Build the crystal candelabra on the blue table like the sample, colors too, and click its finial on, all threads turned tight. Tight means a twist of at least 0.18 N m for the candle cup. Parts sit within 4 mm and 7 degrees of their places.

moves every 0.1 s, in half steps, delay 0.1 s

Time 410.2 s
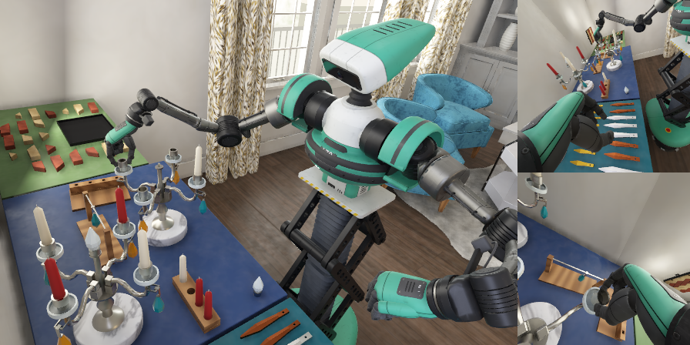C532 R404658502504600499406504466013t515527624i516566625m507544564r491540557l479540552e486647553 L572636358507596527588507453014t516474624i515433625m506457574r490460566l479461559e643615388

R500498500504596499500
R500500500500474500500
Rt503520494m500501500r500502499l500501499
hold
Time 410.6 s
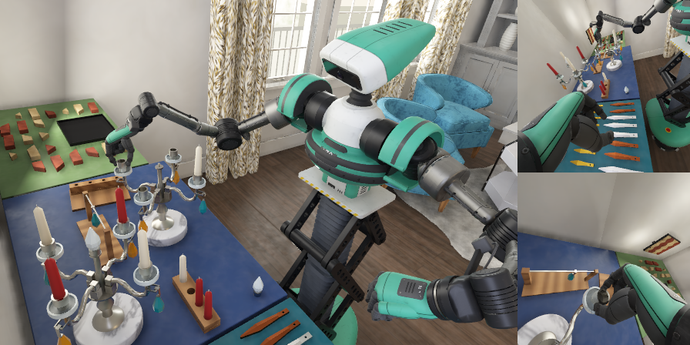C532 R404658501504600500401504485013t516527624i516566625m507545562r490541556l478541551e486647548 L572636357507596527588507453014t516474624i515433625m506457574r490460566l479461559e643615388

R502498501498496499500
hold
hold
hold
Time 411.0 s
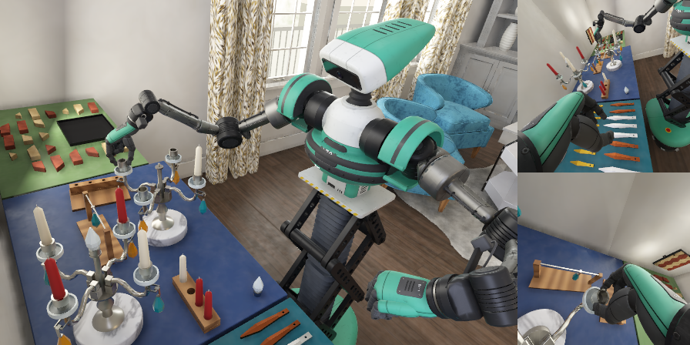C532 R404658502504600499402504480013t517527624i516566625m507545563r490543556l478542551e486648551 L572636358507596527588507453014t516474624i515433625m506457574r490460566l479461559e643615388

R501500503500512500500t500523492i503477491
R501500503500522500500t502532487i505468486l500500501
R500498500502530501500t502533486i505467485
R501498498503530499500t503534486i506466485
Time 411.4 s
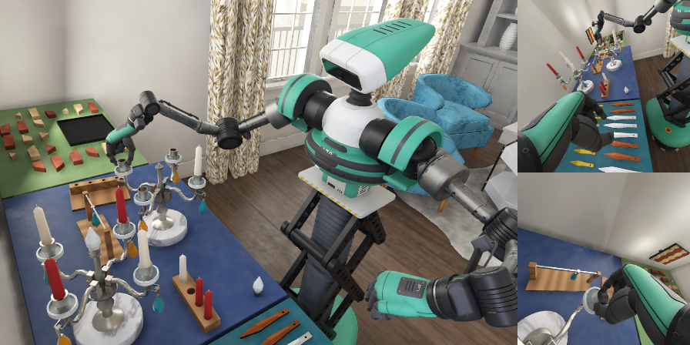C532 R404658502504600499401504489013t516528624i515566625m507545563r490543556l478542551e486648551 L572636358507596527588507453014t516474624i515433625m506457574r490460566l479461559e643615388

R501498498502530501500
R500498500500530500500
R502500501500530500500
R502498501503530499500
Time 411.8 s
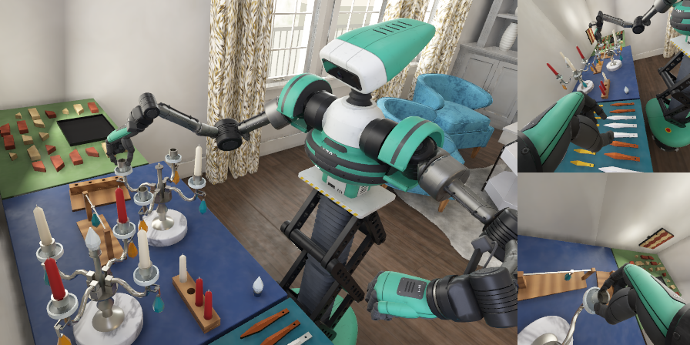C532 R404658502504600499401504510013t515528624i516566625m507545563r490543556l478542551e486648547 L572636358507596527588507453014t516474624i515433625m506457574r490460566l479461559e643615388

R502498501503530499500
R500500500502530501500
R500500500500530500500
R502498501501530498500
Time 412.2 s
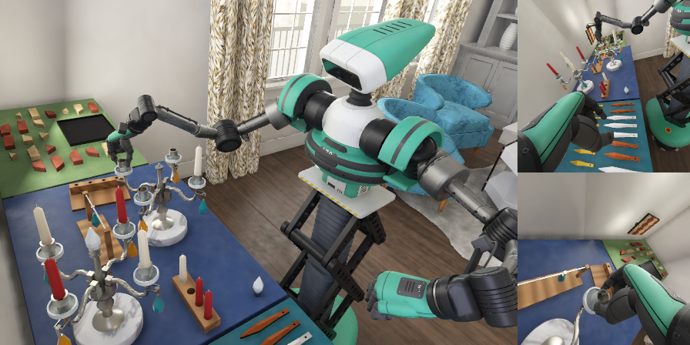C532 R404658502503600499405503531013t515528624i516566625m507545563r490543556l478542551e485647543 L572636358507596527588507453014t516474624i515433625m506457574r490460566l479461559e643615388

R502498501503530499500
R500500500502530501500
R500500500502530501500
R503498499500528500500
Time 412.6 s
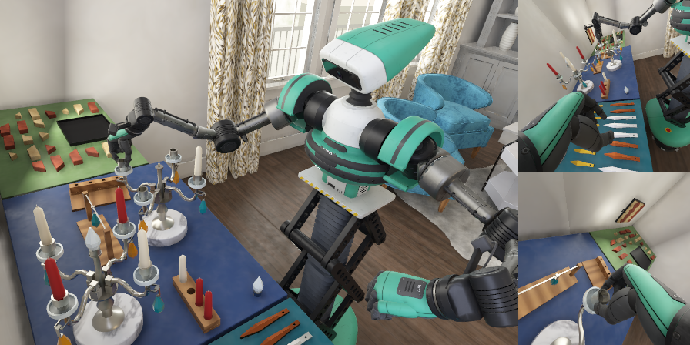C532 R404658502503600499413503550013t515528624i516566625m507545563r490543556l478542551e484645539 L572636358507596527588507453014t516474624i515433625m506457574r490460566l479461559e643615388

R502498501501518498500
R502500501500508500500
R500500500
hold
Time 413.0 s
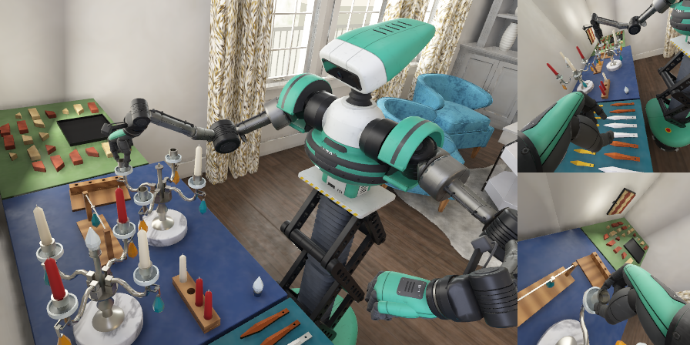C532 R404658502503600499419503559013t515528624i516566625m507545563r490543556l478542551e484644535 L572636358507596527588507453014t516474624i515433625m506457574r490460566l479461559e643615388

hold
R502498501500492500500t501518495i502482494
R502498501500482500500t500499500i500499500
R500500500498460499500i500501500
R500500500498436499500t500499500i501501500
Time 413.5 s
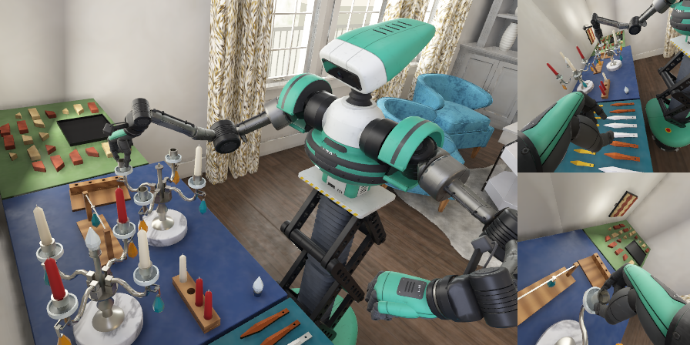C532 R404658502503600499416503554014t516527624i515567625m507545563r490543556l478542551e484645537 L572636358507596527588507453014t516474624i515433625m506457574r490460566l479461559e643615388

R499500502498414499500t500498500i501501500
R499500502496402501500t499498500i500502500
R500498500494396500500t499495500i500503500m500499504r500499504l501498502
R500498500494396500500t499497500m500498507l500499503
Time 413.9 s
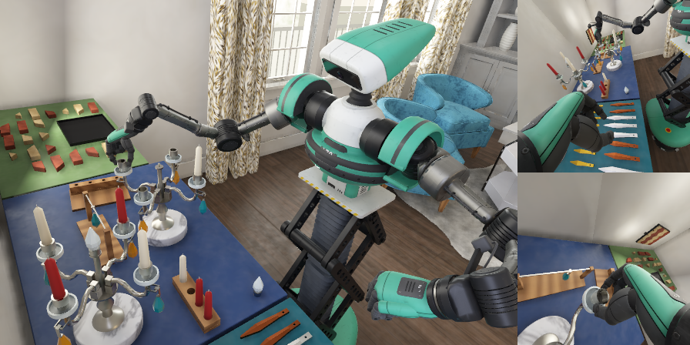C532 R404658502504600500400504504018t516525624i515570626m507545563r490543556l478542551e486648547 L572636358506596527588507453014t516474624i515433625m506457574r490460566l479461559e643615388

R500498500496396501500i500501500m500498507r500497504l501498505
R498500499496394501500m500500506r500499505l500499503
R498498499494394500500m500500504r500499505
R498498499494394500500m500500503r500500504l500500502
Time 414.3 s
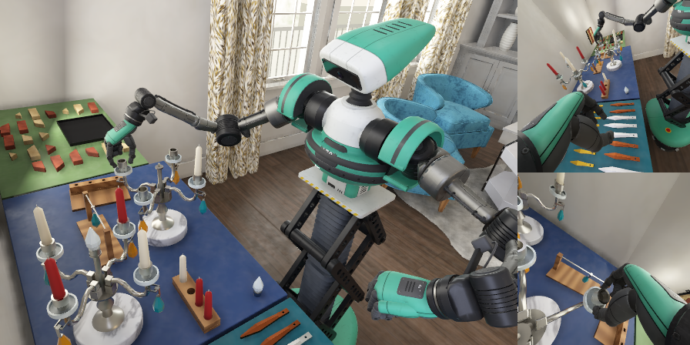C532 R404658502505600501422504437021t515522624i515572626m507543571r490540561l478540556e485645553 L572636358506596527588507453014t516474624i515433625m506457574r490460566l479461559e643615388

R500500500494396500500
R500500500496398501500t500501500
R501498498496418501500r500500501l501500502
R501496498497442501500
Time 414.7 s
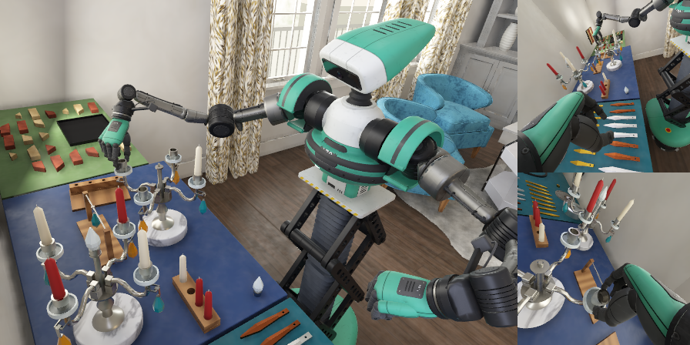C532 R404658502505600501483502401021t515522624i515572626m507543574r490540565l478540558e478632547 L572636358507596527588507453014t516474624i515433625m506457574r490460566l479461559e643615388

R502500501497468501500
hold
hold
hold
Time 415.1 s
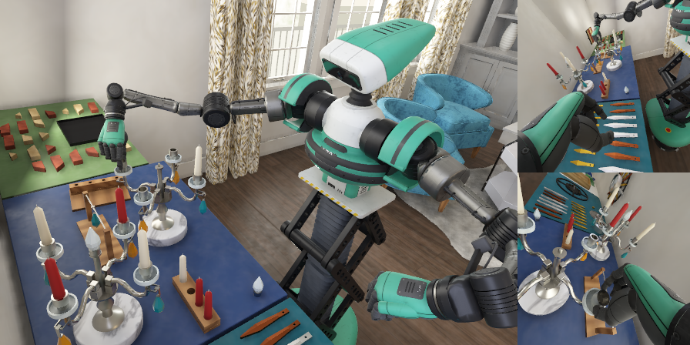C532 R404658501505600500511499401020t515523624i515572626m507543574r490540566l479540559e475622541 L572636358507596527588507453014t516474624i515433625m506457574r490460566l479461559e643615388

hold
R497498501502502501500t500505500i500494500
R499498502502504501500
R499498502502506501500t500505500i500493500
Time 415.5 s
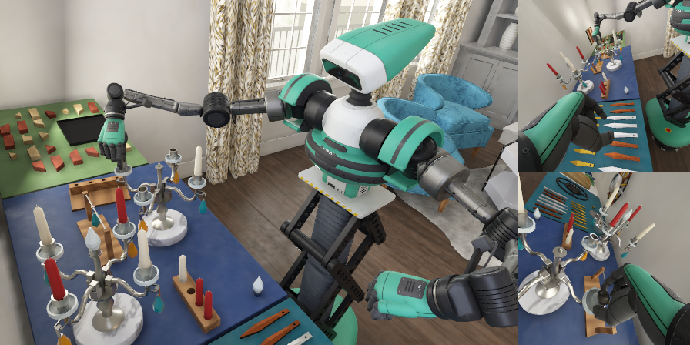C532 R404658501504600500510500401018t515524624i515571626m507543574r490540566l479540559e475622541 L572636358507596527588507453014t516474624i515433625m506457574r490460566l479461559e643615388

R499500502500506500500t500501499i500497499
R499500502500506500500t500508498i501490497m500500499r500500499l500500499
R499500502500506500500t501516496i502484495m500500497r500500497l500500497
R499498502502514501500t502521494i503480493
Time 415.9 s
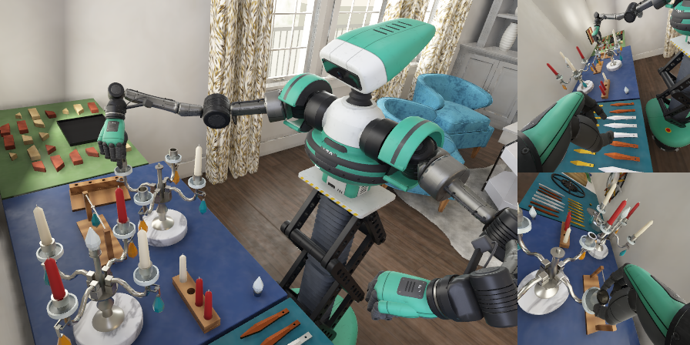C532 R403658502504600501506500400014t515526624i515566626m507543573r490540566l479540559e476624542 L572636358506596527588507453014t516474624i515433625m506457574r490460566l479461559e643615388

R500498500502526501500m500500497r500500497l501500497
R500498500502550501500i503480494m500500497r500500497
R499500502503572499500m500500497r500500497l501501498
R499500502503588499500m500500497r500500497l500500498
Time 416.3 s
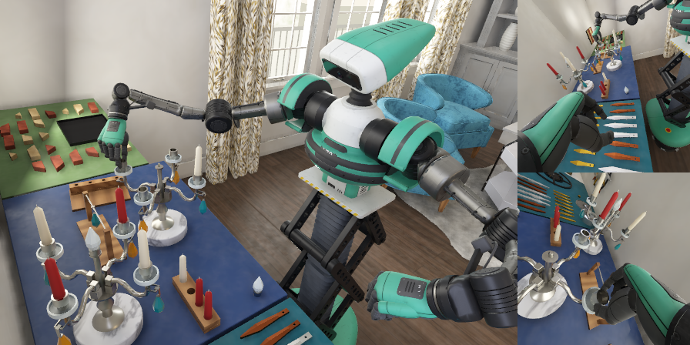C532 R403658502504600501488502401012t515527624i516565625m507543569r490540562l479540556e478631546 L572636358507596527588507453014t516474624i515433625m506457574r490460566l479461559e643615388

R500498500503596499500
R500498500502598501500m500500497r500501497l500500498
R501498498502598501500
R501498498504598499500
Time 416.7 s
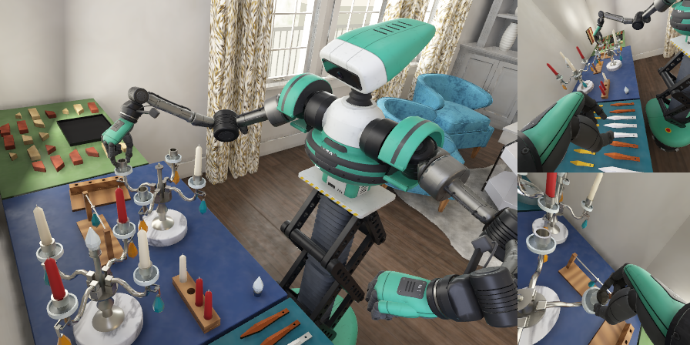C532 R403658502505600501432504427012t515527624i516565626m507543566r491540559l479540553e484643554 L572636358506596527588507453014t516474624i515433625m506457574r490460566l479461559e643615388

R501500498504600499500m500501498r499501499l500501499
R500500500504600499500
R500498500503598499500
R501498498503598499500m500501499r500501499l500501499
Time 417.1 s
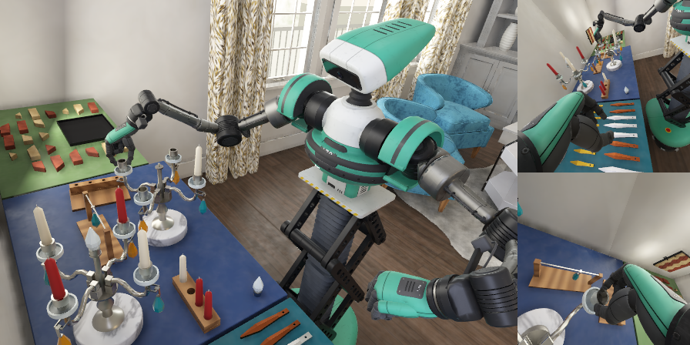C532 R403658502504600500401504486013t515527624i516565626m507544563r490541557l479541552e486647552 L572636358507596527588507453014t516474624i515433625m506457574r490460566l479461559e643615388

R501500498504598499500
R501500498504590499500
R500498500505578498500
R500498500503552497500
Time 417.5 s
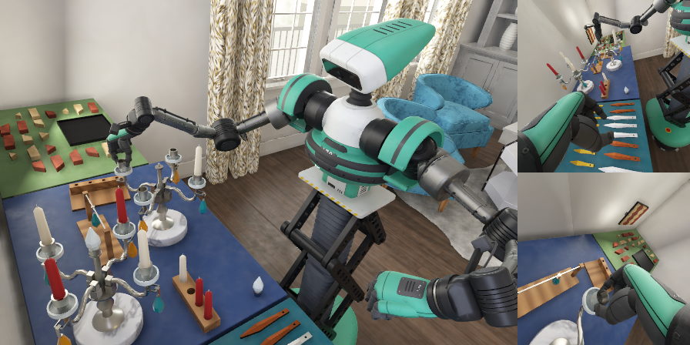C532 R403658502503600499413503549013t514527624i516565626m507545562r490542556l478542551e484644539 L572636358507596527588507453014t516474624i515433625m506457574r490460566l479461559e643615388

R500498500503528499500
R500498500500514500500
R500498500500510500500
R500498500501510498500t505521494r500501499
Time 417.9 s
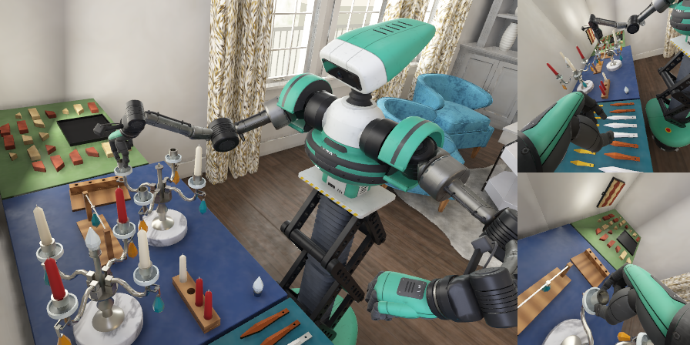C532 R403658502503600499429503570013t514527624i516565626m507545562r490542556l478542551e483641533 L572636358507596527588507453014t516474624i515433625m506457574r490460566l479461559e643615388

R500500500501510498500
hold
hold
R500498500
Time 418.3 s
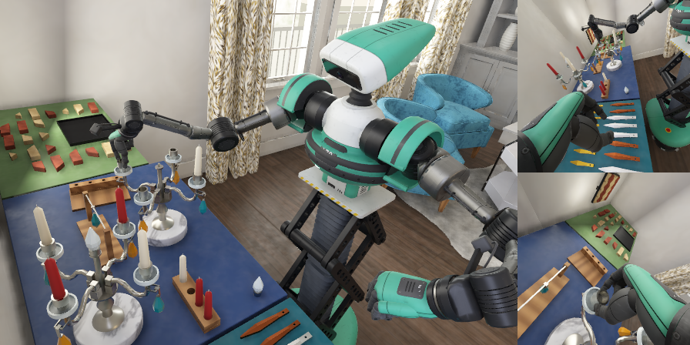C532 R403658502504600499433503574013t515527624i515565626m507545562r490543556l478542551e482640531 L572636358507596527588507453014t516474624i515433625m506457574r490460566l479461559e643615388

Rt503516496i502485496
R500498500500492500500t501505499i501495499
R500498500500482500500t500499500i500501500
R500500500500460500500t500499500i500501500
R500500500497436501500t500499500i500501500
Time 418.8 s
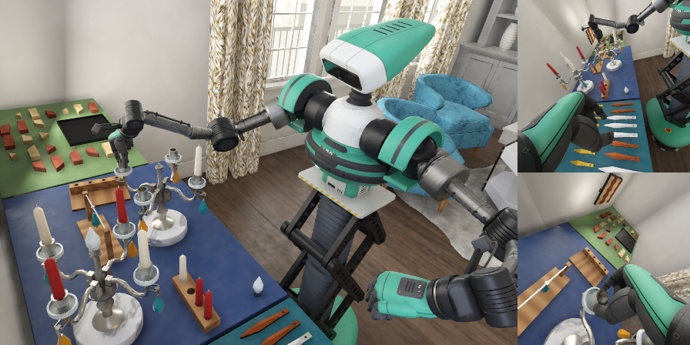C532 R403658502504600499429503571015t516525625i515567626m507545562r490543555l478542551e482640532 L572636358507596527588507453014t516474624i515433625m506457574r490460566l479461559e643615388

R499500502496410501500t499498500i500502500
R499500502496394501500t499496500i500503500
R499500502496384501500
R500500500494382500500t500499500m500499505r500498504l500498504
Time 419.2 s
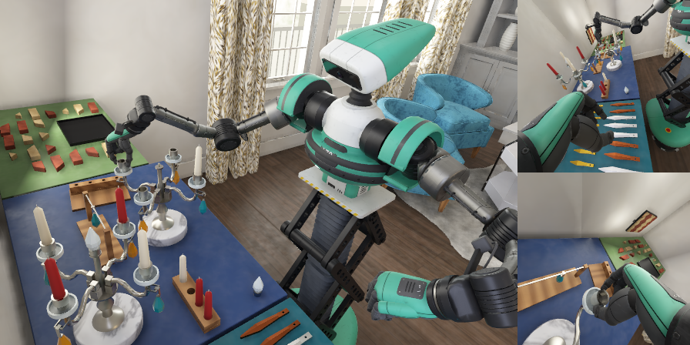C532 R403658502504600500403504522019t515523625i515569626m507545562r490543555l478542551e485646544 L572636358506596527588507453014t516474624i515433625m506457574r490460566l479461559e643615388

R500498500494382500500m500498507r500499503l500499503
R500498500494382500500m499499508r500498506l501498505
R500498500494382500500t500501500m499500506r500499504l500500503
R500500500494384500500m500500504l500500503
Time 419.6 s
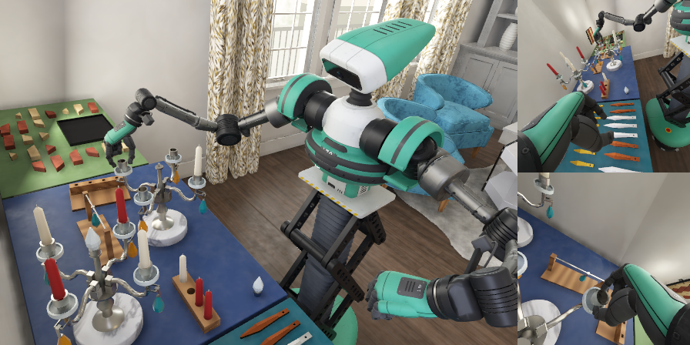C532 R403658501505600501417505445020t515522625i515571626m507543569r490541560l478540554e485645554 L572636358506596527588507453014t516474624i515433625m506457574r490460566l479461559e643615388

R500500500494390500500r500500502l500500502
R501500498494396500500m500500502r500500502
R503498499496412501500r500500502l500500501
R502498501497434501500r500500502l501500501
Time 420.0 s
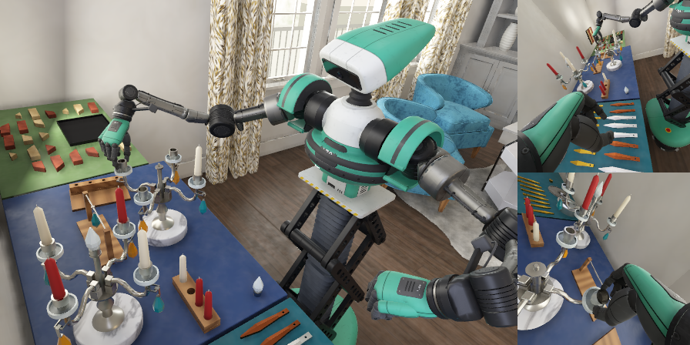C532 R403658502505600501478502403020t515522625i515571626m506543573r490540563l478540558e479634548 L572636358507596527588507453014t516474624i515433625m506457574r490460566l479461559e643615388

R502498501497460501500r500500502
R501498503500482500500
Rl500499501
R499500502
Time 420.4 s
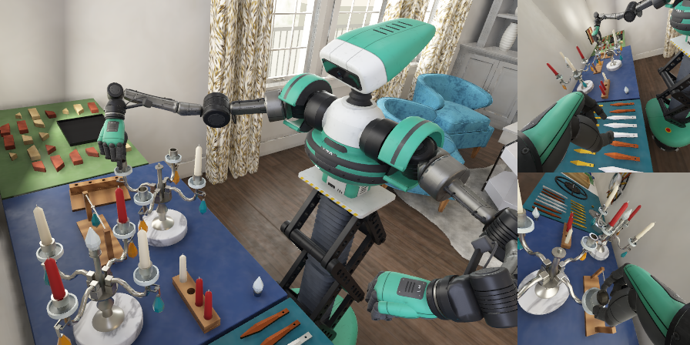C532 R404658501504600501510500401020t515522625i515571626m506543574r490540566l479540559e475622541 L572636358507596527588507453014t516474624i515433625m506457574r490460566l479461559e643615388

hold
hold
R500500500500502500500t500504500i500494500
R500500500497504501500t500506500i500493500
R500500500497506501500t500506500i500492500
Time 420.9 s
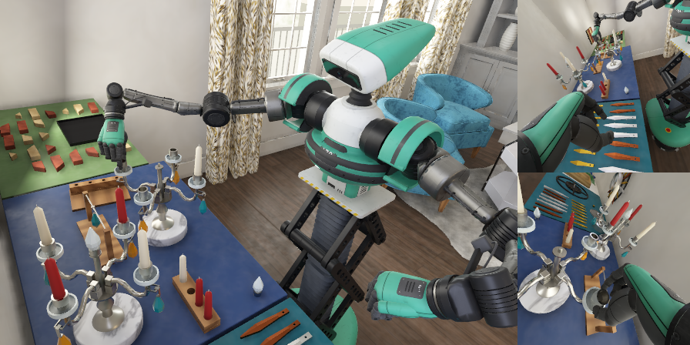C532 R404658502504600501510501401018t515523625i515570626m506543574r490540566l479539560e475621541 L572636358507596527588507453014t516474624i515433625m506457574r490460566l479461559e643615388

Rt500504499i500494498
R500500500500504500500t501511497i502487496m500500498r500500498l500500498
R498500499500506500500t502519494i503481493m500500497r500500497l501500497
R498500499500516500500t502521493i503480493m500500497
